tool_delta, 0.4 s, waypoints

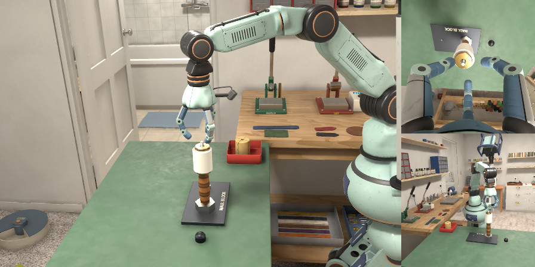R -22 500 1121, 0 100 0, -54 0 -84, 56, tips 0 -36 146, 31 18 146, -31 18 146. Base. Camera 765, -2 41 91, 100 5 0

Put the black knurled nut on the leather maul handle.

R537577512500500482499t500501500i499500500m500500500 B500500500
